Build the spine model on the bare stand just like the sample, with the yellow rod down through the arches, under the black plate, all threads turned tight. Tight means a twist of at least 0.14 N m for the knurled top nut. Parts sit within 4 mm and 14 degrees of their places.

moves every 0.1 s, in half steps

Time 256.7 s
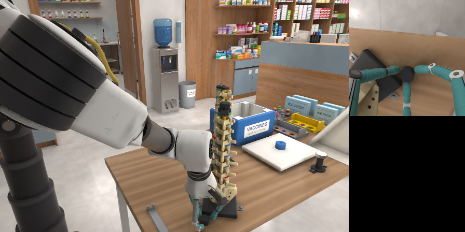C521 R521636387511597523401513494031t500478700i520512699m482511700e466510313

Rt500505500i496498500m505497500
Rt500505500i496498500m505497500
Rt500502499i498499500m503498499
R496494498t500506498i493496498m508495497
R494474490t500510497i488493496m513492495
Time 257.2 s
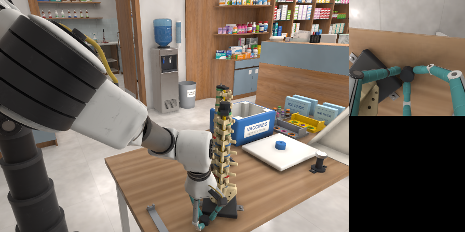C521 R521636387511597523401513494026t500481699i518510699m484509700e466510313

R491448478t500510497
R489418468i488493496
R488396465
R488378474i488492496
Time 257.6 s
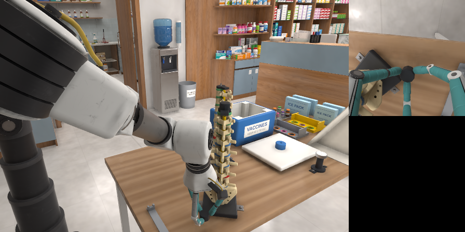C521 R520625383512597523401513494025t500482699i517511699m485509700e462503308

R490366484499500502500
R494358495
R494354499499502502500
R496352500
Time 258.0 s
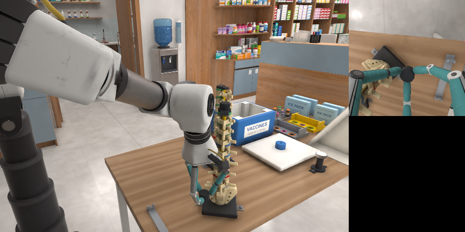C521 R519607381512597523401513495025t500482699i517510699m485509700e456494301

R496352500
R496352503499500502500
R496352503
R496352503499502502500
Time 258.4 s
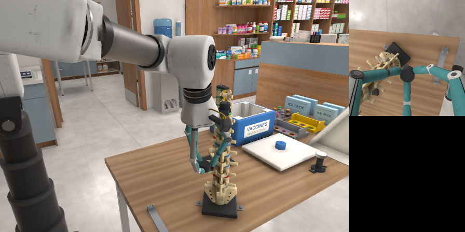C521 R519584380512597523401513496025t500482699i517510699m485509700e451488298

R497352505
R498354513497502501500
R504356524
R510364545
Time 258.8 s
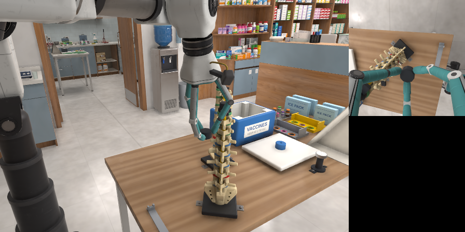C521 R520558382512597522401513497025t500482699i517510699m485509700e450486298

R515374565499502502500
R521394590499502502500
R528414609e600518577
R533440625499502502500e603516590
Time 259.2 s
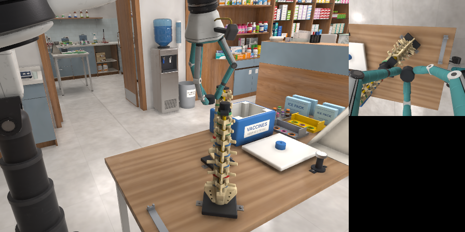C521 R523540394511597522401512498025t500482699i517510699m485509700e463489306

R536460633
R535476639498502499500t500508498m512494496
R535486639498502499500
R534492641
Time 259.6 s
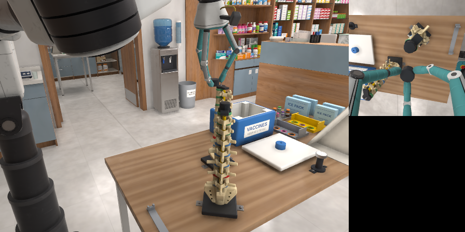C521 R529535415511597521401511498025t500482699i517510699m485510700e479492324

R536496642500502500500
R536498642t500506498i490493496m510494496
R536498642501502498500t500505499i492494497m508495497e554504624
R536496642499502497500e546498626
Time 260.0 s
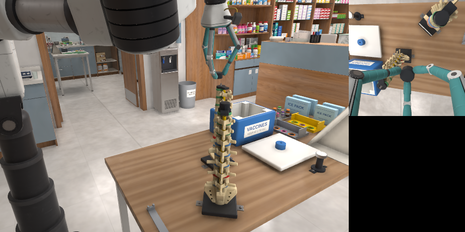C521 R536535438510597520401510499025t500481699i518510699m485509699e490493345

R537496640499502497500i491495497e540492630
R535498639t500507498
R532500631501502498500
R525512605501502498500
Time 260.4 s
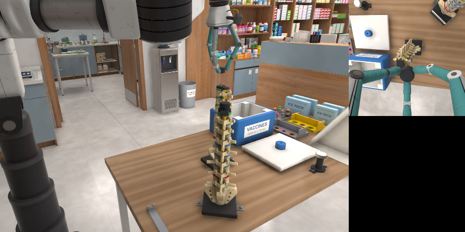C521 R542536460510598519401510500025t500481699i518510699m485509699e496492367

R517524575i490494496
R509524542501502498500t500507498i489494496m509495497
hold
Rt500506498i492495497m507496497
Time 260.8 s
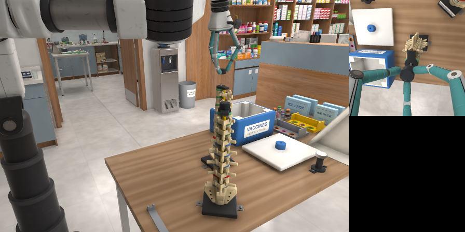C521 R545539469511598519401511501025t500481699i517510699m485509699e497493376

hold
hold
hold
R496514503495500502500
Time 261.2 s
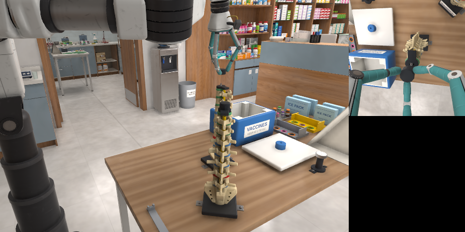C521 R545539470511597520401511501025t500481699i518510699m485509699e497493376

R496530503489500504500
R496542505488500506500
R496542503492498503500
R497532501495490502500
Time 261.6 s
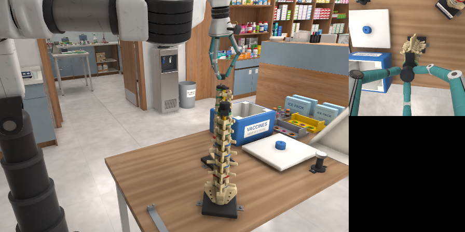C521 R544545470509599515400509500025t500481699i518510699m485509699e497495379

R496522498498480499500
R498512499500470500500
R498508499500464500500
R497506501500466500500
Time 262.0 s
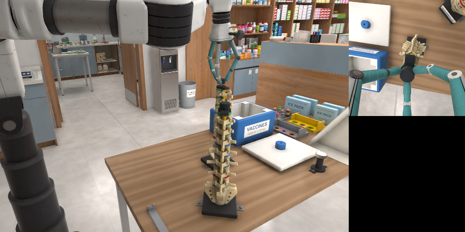C521 R544548469506599515401508487025t500481699i518510699m485509699e497496379

R497506501500476500500
R497504501500502500500
R496500500500528500500
R495496502500556500500e499498497
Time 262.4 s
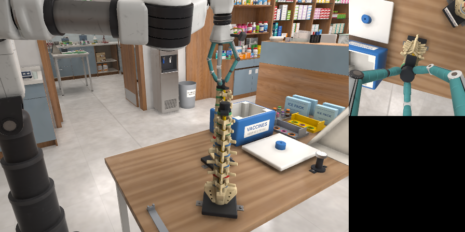C521 R544550470505599515402508480025t500481699i518510699m485510699e497497379

R493498501500576500500i491495497m507494498
R495496502498588499500
R495496502498594499500
R494496504498594499500
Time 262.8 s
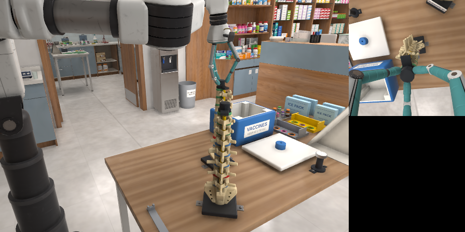C521 R544550470512599511404508527025t500481699i517510699m485510699e497497380

R494498504500596500500
R494498504501596498500
R495498502500596500500
R496496503498596499500
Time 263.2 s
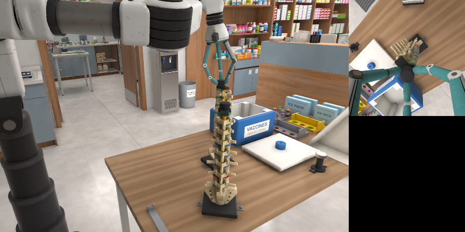C521 R544550470516599504430508571025t500481699i517510699m484510699e497498385

R496496505498596499500e497498543
R496496503498596499500i490495497m508493498
R496496503500596500500e497486539
R498498504500596500500e497476539
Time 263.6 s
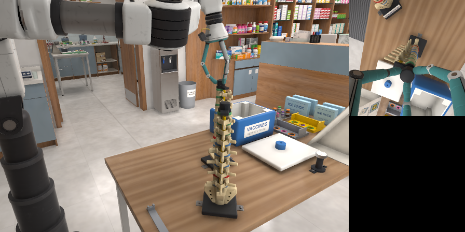C521 R544550470515599495476509597025t500481699i517510699m484509700e496497391

R498498504500596500500m508494497e497464534
R498496504499596497500e496464536
R499496502499596497500
R499496502498596499500t500507499i491493497m509494497e492476540
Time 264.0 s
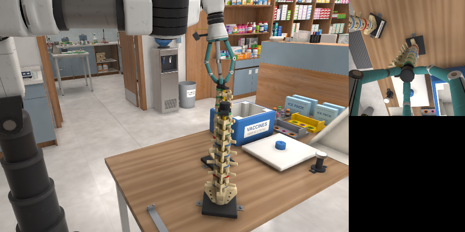C521 R545550469511599488528509596025t500481699i517510699m484509699e496492397

R499496502500596500500e493476539
R499496502500596500500
R497498501501596498500
R498498499501596498500t500505498i491495496m507494497e494492531
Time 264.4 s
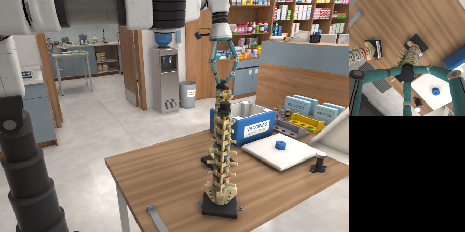C521 R545550469503599484573509568025t500481700i518510699m485509699e494489403

R498498499500596500500
R498496499500596500500
R498496499500594500500t500507498i489493496m508493497
R498496499498584499500i488493496m510492497
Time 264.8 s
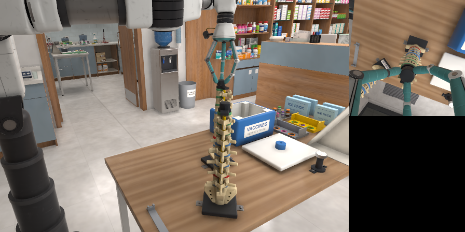C521 R544550469494599484597509522025t500481699i518510699m485509699e493489407

R498496499498570499500t500508498i487493496
R496496500498546499500
hold
hold
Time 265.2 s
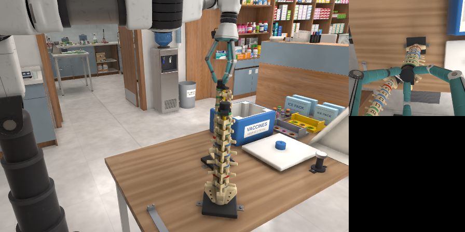C521 R544550469490598486599509492025t500481699i517510699m485509699e493489408

hold
Rt500506498i489493496m508493497
Rt500505499i491494497m506495498
R496496500503498499500t500504499i493496498m505496498
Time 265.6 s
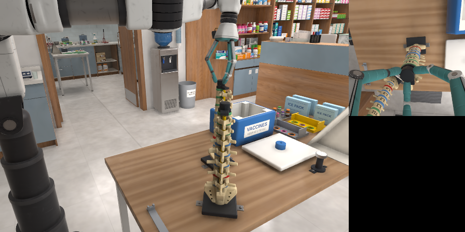C521 R544550469490598486599509491025t500481699i518510699m485509700e493489408

R496496500503494499500t500501499i498499499m502499499
R496498500504482502500t500499500i500501500m499500500
R496498500507456503500i501501500m499500500
R496498500511426505500t500498500i502500500m499501500
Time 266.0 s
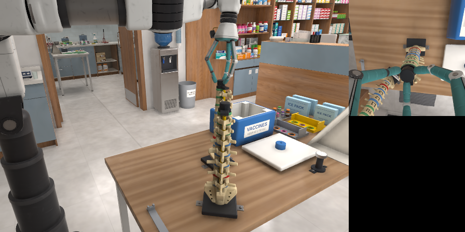C521 R544550469490599487600510500028t500480699i518512699m483510700e493489407

R494498499514394507500t500498500i502500500m499502500e507500477
R495498497516370508500t500497500i502501500m498502500
R495498497518356509500
R495498497518350509500t500498500m497501500
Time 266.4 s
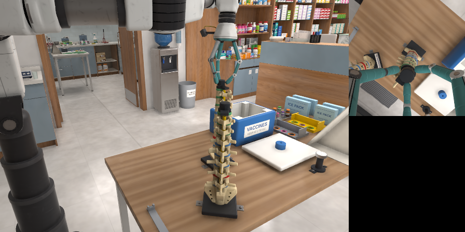C521 R544550469494599491572511568034t500477699i521512699m481512700e494490402

R495498497516348508500e506498469
R494498499515346505500
R494498499514346502500
R494498499513346502500
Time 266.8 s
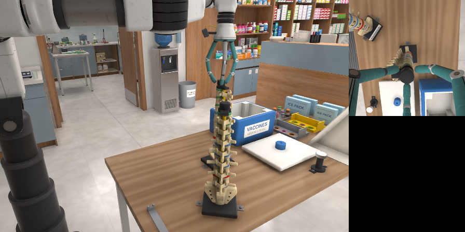C521 R544550469497600496496504600036t500476699i521512699m479512700e496490397

R496498498512346499500e504504473
R496498500510346498500
R496498498508346497500
R496500500505346498500e503494488
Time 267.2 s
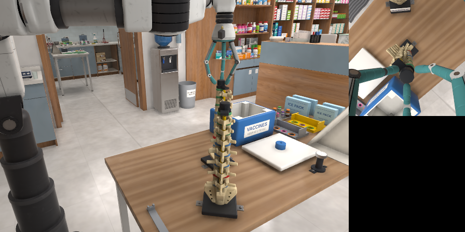C521 R544550469499600499423500563036t500476699i521512699m479512700e496490392

R496498500503346499500
R497496501500346500500
R496496500500344500500
R496496500500346500500
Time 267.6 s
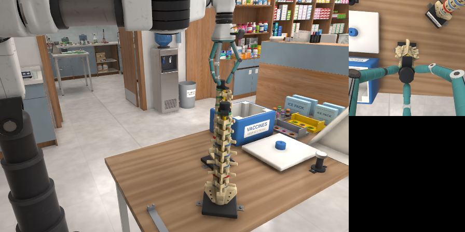C521 R544550469500600500401500484036t500476699i521512699m479512700e496490392

R496498500500360500500e500494500
R497498501500378500500
R497496501500416500500
hold
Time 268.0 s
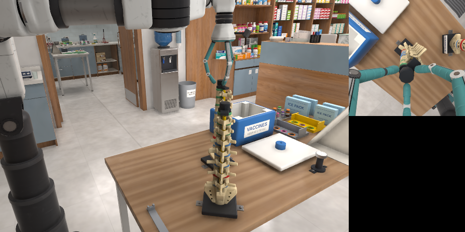C521 R544550469500600500427499432036t500476699i521512699m479512700e496489391

hold
hold
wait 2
Rt500502501i499499501m503498500
Rt500504501i497498501m505497500
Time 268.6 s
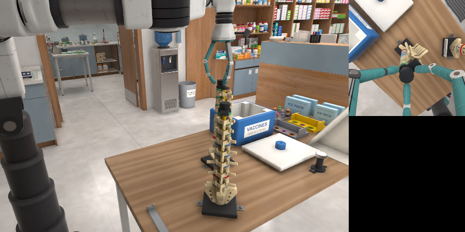C521 R544550469500600500433499426035t500476699i521512699m479512700e496489391

Rt500505500i496498500
Rt500506500i495497500m505497500
Rt500502500i495497500m501500500
Rt500502499i499499499m502499499
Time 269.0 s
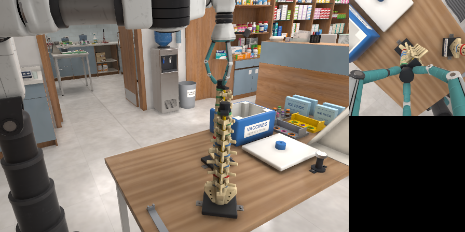C521 R544550469500600500433499426027t500480700i517510700m483510700e496489391

Rt500506497i494496497m508495497
hold
Ri494497498
Rt500506499e500484500
Rm507496498e500468496
Re497456496
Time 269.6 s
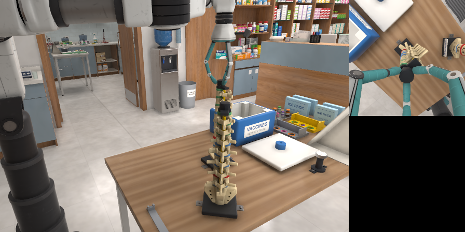C521 R544550469500600499433499426025t500481699i516509699m483509700e496487391

Re496446498
R496498500500508500500
R496498500500536500500
R496498500500568500500
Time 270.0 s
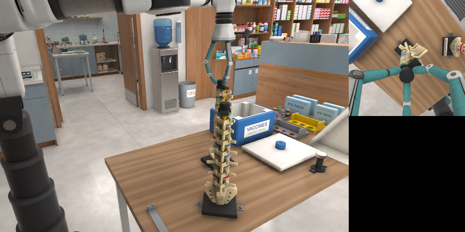C521 R544550469500600499429499430025t500481700i517509699m484510700e496480391

R496496500501606498500e500492500
R496496500501634498500
R496496500501650498500
R496498500500656500500e500496504
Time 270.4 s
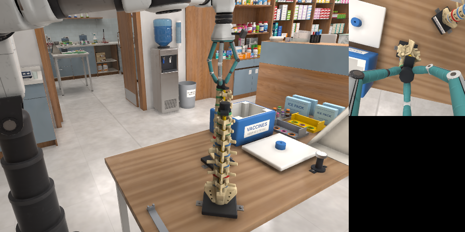C521 R544550469500600500403500477025t500481700i517509699m484510700e496479390

R496498500500658500500i492498498m507494497
R496498500500660500500t500507498i491497498m508494497e499490506
R496498500500662500500m509493497
R496498500500662500500t500508498
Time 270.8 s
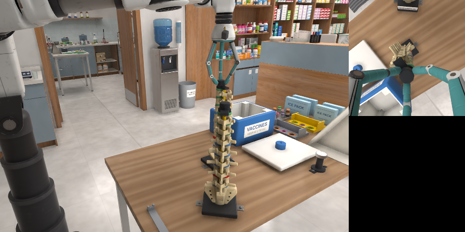C521 R544550469500600500419500559025t500481699i516510699m483509700e496478390

R496498500500660500500i491496497e499492506
R496498500500660500500t500507498
R496498500500660500500m510494497
R496498500500662500500e499492506
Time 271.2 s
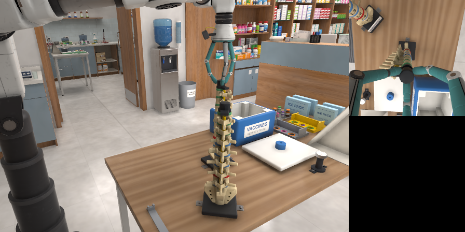C521 R544550469500600500506500600025t500482699i516510699m483510700e496476390

R496498500500662500500
R496498500500662500500
R497498501500660500500e497490505
R497498501500660500500
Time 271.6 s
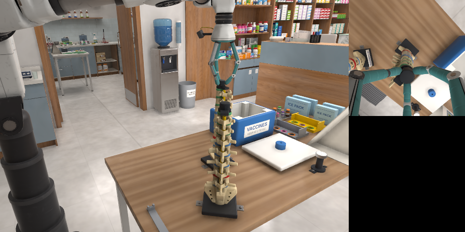C521 R544550469500600500581500559025t500482699i516510699m484510700e495475391

R497498501500660500500
R496498500500662500500e498492504
R496498500500662500500
R496498500500662500500e497486505
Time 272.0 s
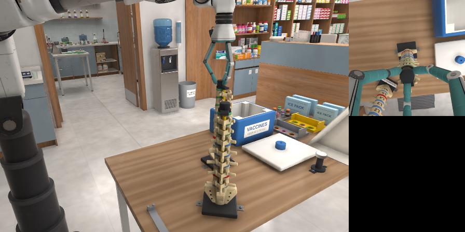C521 R544550469500600500597500475025t500482699i517510699m484510700e495473391

R496498500500660500500
R496498500500660500500
R496498500500660500500e496478509
R496498500498650499500i489497497m508492497
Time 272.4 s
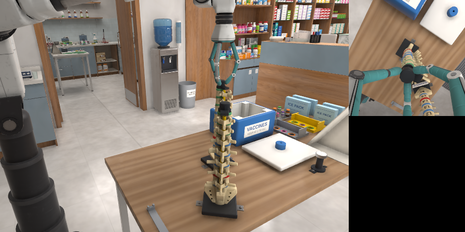C521 R544550469499600500542500409025t500482699i517510699m485510700e495470392

R496498500498620499500
R495498502498586499500e494482513
R492500503500560500500e479438530
R493500501500548500500e462402557
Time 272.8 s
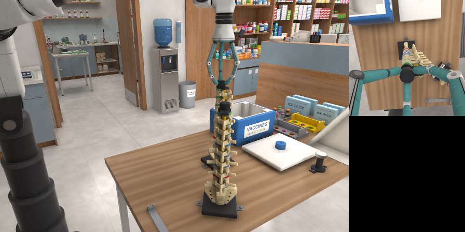C521 R544550470500600500491500400025t500482699i517510699m484509700e493465394

R496496500500534500500e460410556
R498496499
R498496499501510498500
hold
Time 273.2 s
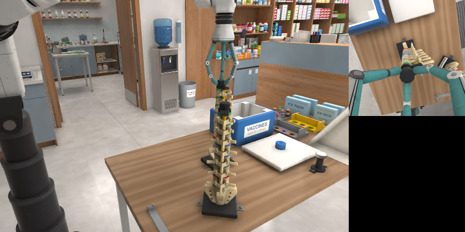C521 R544550470500600500473500404025t500482699i517510699m484509700e488453400

Rt500505499i490497498m507495498
Rt500504499i492498498m506496498
R496498500500498500500t500504499i493498498m505497498
R496498500500492500500t500502499i498499499m502499499
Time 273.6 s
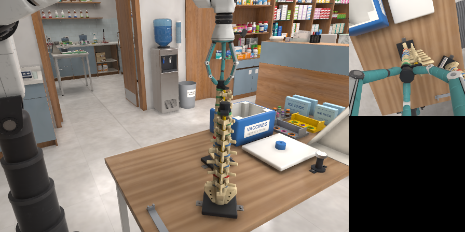C521 R544550469500600500473500404026t500481699i517510699m484509700e488453400

R496498500500484500500t500499500i501500500m500499500
R496498500500458500500i501501500m499500500
R496498500500428500500t500498500i501501500m499501500
R497498501500394500500t500498500i502501500m498502500e511526490
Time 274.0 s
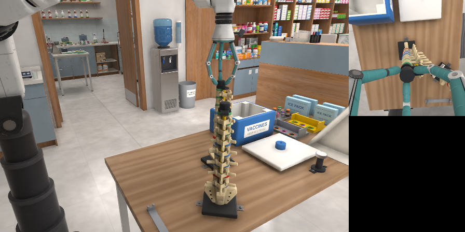C521 R544550469500600500498500400029t500479700i518511700m482510700e489454399

R497498501500370500500t500496500i504502500m496503500
R497498501500356500500i503501500e512530488
R497496501500348500500
R497498501500346500500e511530487
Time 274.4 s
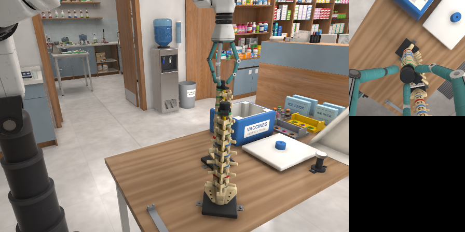C521 R544550470500600500569500428037t500475700i522512700m478512700e490458397

R497498501500344500500
R496498500500344500500e511528492
R496498500500344500500
R497496501500344500500e508526493
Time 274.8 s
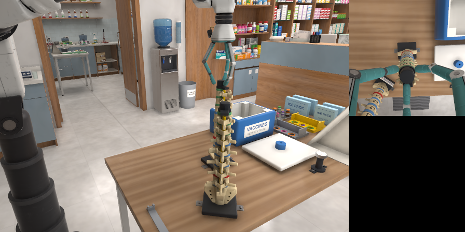C521 R544550470500600500600500505037t500475700i522512700m478512700e492462395

R497498501500344500500
R496498503500344500500e506526496
R496498503500344500500
R496498500500344500500e505520498
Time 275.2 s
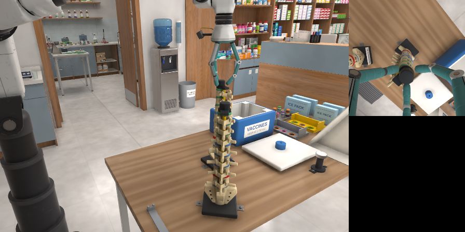C521 R544551470500600500561500579037t500475700i522512700m478512700e493466393

R497496501500344500500
R496498500500344500500
R496498500500344500500e505522498
R497498501500344500500
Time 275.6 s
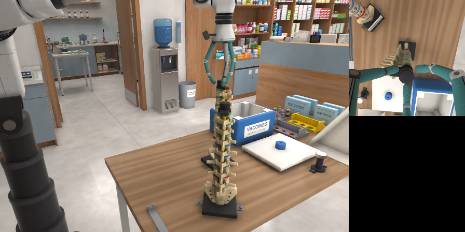C521 R544551470500600500481500598037t500475700i522512700m478512700e494469392

R497498501500344500500e504518502
R497498501500342500500
R496496500500342500500e503516499
R496496500500344500500
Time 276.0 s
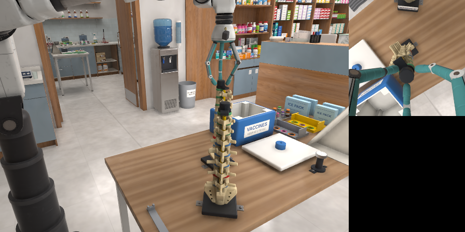C521 R544551470500600500413500549037t500475700i522512700m478512700e495471392

R496498500500344500500e502514501
R496498500500344500500
R497498501500346500500
R497498501501356498500e503514499
